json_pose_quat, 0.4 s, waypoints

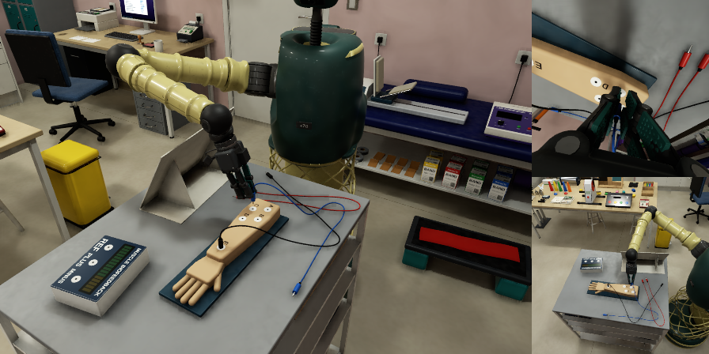R 654 -80 118, 4 34 -94, -100 9 -1, 12. Base. Camera 1581 256 800, -81 -24 -54, -28 96 -1
{"arm": {"position": [0.654, -0.080, 0.118], "rotation": [0.133, -0.664, 0.727, 0.115], "gripper": 0.012}, "base": [0.000, 0.000, 0.000]}

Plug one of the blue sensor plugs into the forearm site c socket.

{"arm": {"position": [0.654, -0.082, 0.107], "rotation": [0.128, -0.662, 0.728, 0.123], "gripper": 0.000}}
